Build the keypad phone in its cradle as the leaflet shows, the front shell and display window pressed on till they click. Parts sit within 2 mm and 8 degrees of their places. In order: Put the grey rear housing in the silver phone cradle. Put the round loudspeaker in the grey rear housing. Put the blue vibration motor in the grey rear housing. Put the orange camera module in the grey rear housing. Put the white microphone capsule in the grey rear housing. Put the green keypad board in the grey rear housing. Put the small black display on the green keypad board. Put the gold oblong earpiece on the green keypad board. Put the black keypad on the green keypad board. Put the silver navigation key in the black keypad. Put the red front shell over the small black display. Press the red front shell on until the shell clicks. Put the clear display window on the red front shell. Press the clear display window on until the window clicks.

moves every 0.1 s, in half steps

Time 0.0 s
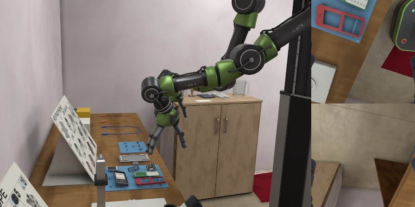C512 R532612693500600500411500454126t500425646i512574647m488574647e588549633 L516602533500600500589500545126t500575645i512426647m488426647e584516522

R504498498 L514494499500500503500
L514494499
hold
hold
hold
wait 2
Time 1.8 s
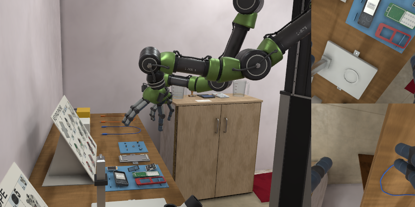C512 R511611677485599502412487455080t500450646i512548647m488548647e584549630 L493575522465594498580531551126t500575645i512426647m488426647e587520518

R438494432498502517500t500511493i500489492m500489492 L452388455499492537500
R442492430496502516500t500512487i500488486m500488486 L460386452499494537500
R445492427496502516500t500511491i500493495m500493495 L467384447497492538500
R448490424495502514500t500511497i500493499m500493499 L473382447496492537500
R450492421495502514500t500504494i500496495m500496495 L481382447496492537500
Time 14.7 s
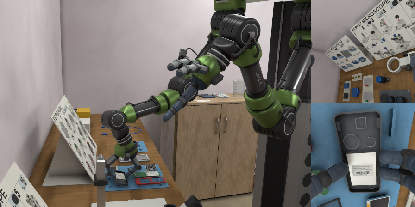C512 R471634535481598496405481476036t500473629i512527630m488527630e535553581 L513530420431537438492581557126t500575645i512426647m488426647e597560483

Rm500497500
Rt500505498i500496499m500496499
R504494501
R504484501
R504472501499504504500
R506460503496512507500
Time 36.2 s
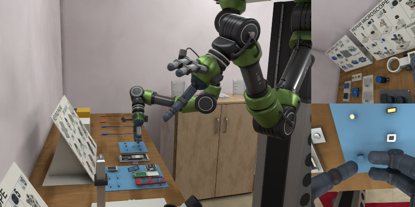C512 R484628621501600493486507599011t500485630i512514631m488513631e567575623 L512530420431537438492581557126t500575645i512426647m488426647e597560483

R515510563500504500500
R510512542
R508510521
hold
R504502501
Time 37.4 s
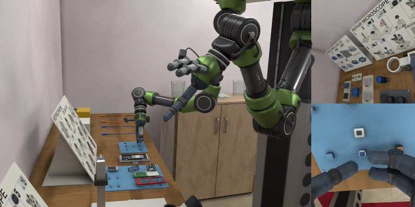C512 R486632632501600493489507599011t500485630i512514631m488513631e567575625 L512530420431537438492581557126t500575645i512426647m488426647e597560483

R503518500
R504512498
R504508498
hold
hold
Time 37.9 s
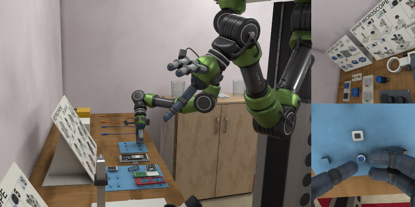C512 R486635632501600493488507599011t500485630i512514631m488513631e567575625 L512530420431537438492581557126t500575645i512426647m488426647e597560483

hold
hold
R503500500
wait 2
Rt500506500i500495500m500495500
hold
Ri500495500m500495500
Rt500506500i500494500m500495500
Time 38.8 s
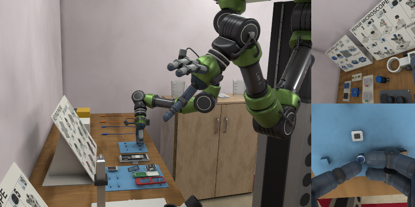C512 R486635632501600493488507599003t500490630i512510631m488510631e567574625 L512530420431537438492581557126t500575645i512426647m488426647e597560483

Ri500495500m500495500
Rt500502499i500499499m500499499
Rt500502497i500498497m500500499
hold
Rt500504498i500495498m500498500
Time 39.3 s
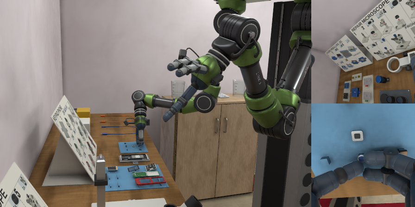C512 R486635632501600493488507599000t500492629i512509631m488506630e567575625 L512530420431537438492581557126t500575645i512426647m488426647e597560483

Rm500498500
R503498497
R503490497
R503480497
R499466486500498500500
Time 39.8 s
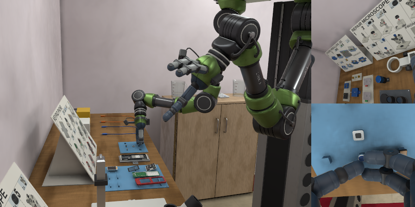C512 R486634632501600493488507599000t500493630i512509632m488505630e567575625 L512530420431537438492581557126t500575645i512426647m488426647e597560483

R496460469
R489464441500496500500
R484476417500496500500
R479486396500494500500
R476494385500494500500
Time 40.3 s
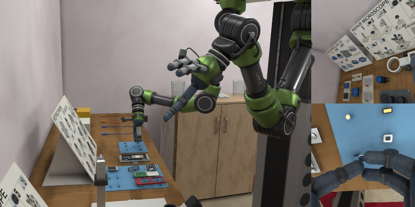C512 R483628620501600494486507599000t500493630i512509632m488505630e566575622 L513530420431537438492582557126t500575645i512426647m488426647e597560483

R474498383500494500500
R478502389499494501500
R481504403
R484506420499496501500
R491512442
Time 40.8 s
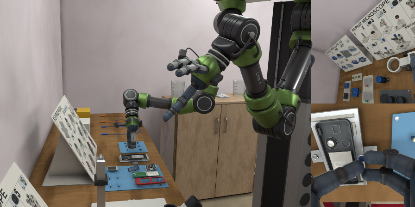C512 R478628597501600494482506598000t500493630i512509632m488505630e562574618 L512530420431537438492582557126t500575645i512426647m488426647e597560483

R494514462
R499512480499498501500
hold
R503502497
hold
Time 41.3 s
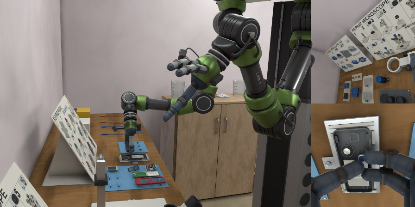C512 R477630592501600493480507598000t500493630i512509632m488505630e561573617 L512530420431537438492582557126t500575645i512426647m488426647e597560483

hold
R503506500
R503512497500502500500
R501516499
R501512499
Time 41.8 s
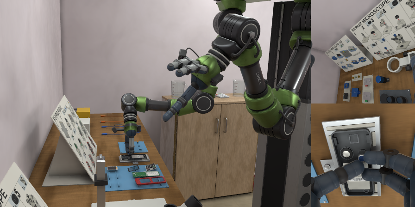C512 R477632592501600493481507598000t500493630i512509632m488505630e561573617 L512530420431537438492581557126t500575645i512426647m488426647e597560483

R503508500
R504506498
Rt500503499i500495497
R504502498
R503500500
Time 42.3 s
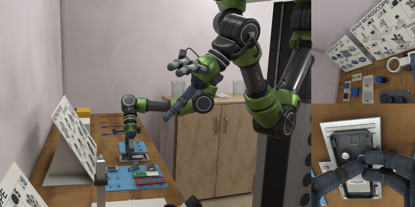C512 R477634592501600493481507598000t500492631i512509632m488505630e561573617 L512530420431537438492581557126t500575645i512426647m488426647e597560483

hold
hold
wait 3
Rt500501499i500497499
Rt500500499i500499500
Rt500498500i500502500m500502500
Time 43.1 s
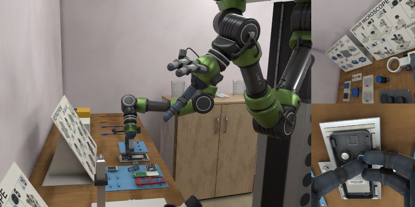C512 R477634592501600493481507598000t500492631i512509631m488505630e561573617 L512530420431537438492581557126t500575645i512426647m488426647e597560483

Rt500497500i500503500m500503500
Rt500495500i500505500m500505500
Rt500493499i500505499m500508500
Rt500495499i500503499
hold
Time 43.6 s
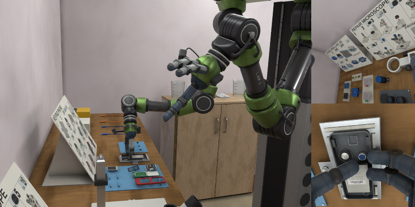C512 R477634592501600493481507598009t500486630i512514631m488510630e561573617 L512530420431537438492581557126t500575645i512426647m488426647e597560483

Rm500502501
hold
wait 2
R503488500
R504478504
R506468520500502500500
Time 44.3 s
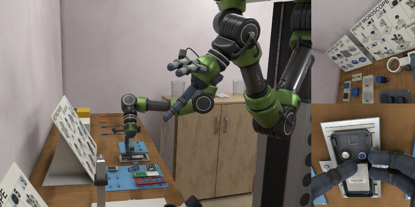C512 R477632592501600493481507598012t500485630i512514631m488514631e561573617 L512530420431537438492581557126t500575645i512426647m488426647e597560483

R509468541500504500500
R512476566500506500500
R516484589500508500500
R519494605500510500500
R518496615500512500500
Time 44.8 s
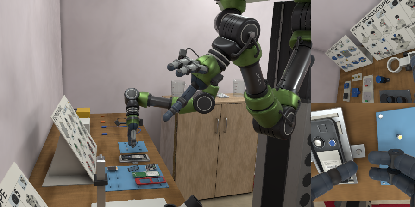C512 R478627606501600493486507599012t500485630i512514631m488514631e564574620 L512530420431537438492581557126t500575645i512426647m488426647e597560483

R520500620501512499500
R519500621501512499500
R520500617503510500500
R518500607503510500500
R518502593503508500500
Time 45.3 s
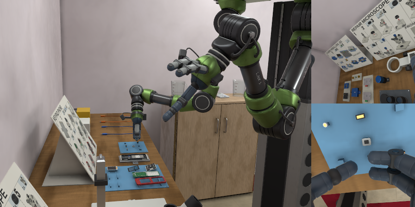C512 R482628632500600493494507600012t500485630i512514631m488514631e565574625 L512530420431537438492581557126t500575645i512426647m488426647e597560483

R514504576500508500500
R511508556
R508510538500504500500
R506510520
hold
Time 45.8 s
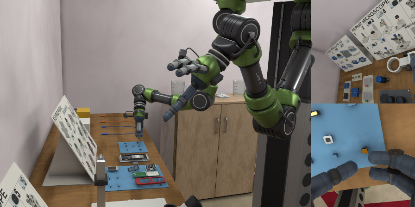C512 R484629644500600492498508600012t500485630i512514631m488514631e564573629 L512530420431537438492581557126t500575645i512426647m488426647e597560483

hold
hold
R501510499
R503520500
R503526500
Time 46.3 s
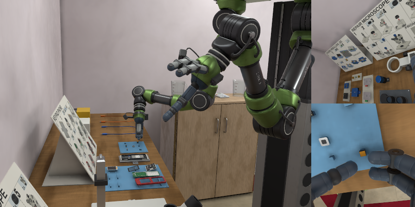C512 R484631644500600493498507600012t500485630i512514631m488514631e563573629 L512530420431537438492581557126t500575645i512426647m488426647e597560483

R503522500
R503516500
R501510499
R501506499
hold
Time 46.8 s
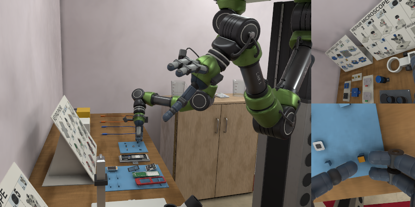C512 R483635644500600493498507600012t500485630i512514631m488514631e563573629 L512530420431537438492581557126t500575645i512426647m488426647e597560483

hold
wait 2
Rt500505500i500495500m500495500
hold
Rt500505500i500495500m500495500
Rt500505500i500495500m500495500
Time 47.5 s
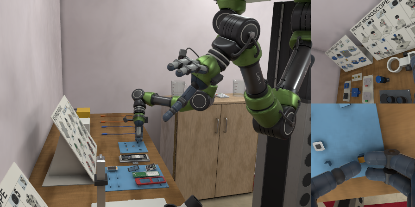C512 R483635644500600493498507600003t500489630i512510631m488509631e563573629 L512530420431537438492581557126t500575645i512426647m488426647e597560483

Rt500505500i500495500m500495500
Rt500505500i500495500
Rt500502499i500499499m500499499
Rt500502498i500498498
hold
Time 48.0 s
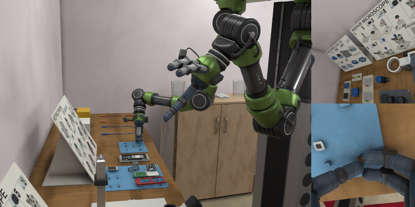C512 R483635644500600493498507600000t500492630i512508631m488506630e563573629 L513530420431537438492581557126t500575645i512426647m488426647e597560483

Rt500501498
hold
hold
R504488498
R504476496
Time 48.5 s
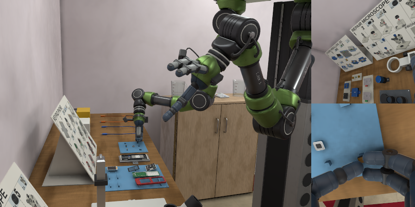C512 R483634644500600493498507600000t500492629i512508631m488506630e563573629 L512530420431537438492581557126t500575645i512426647m488426647e597560483

R499464480
R493460461500502500500
R488468431
R484478406500504500500
R479490385500504500500
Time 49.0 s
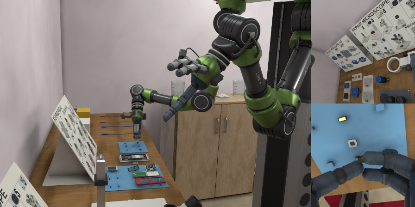C512 R481628632500600493500507600000t500492629i512508631m488506630e564574626 L512530420431537438492582557126t500575645i512426647m488426647e597560483

R476496374500506500500
R474498369
R475498368499504501500
R475498371499504501500
R477500378499506501500
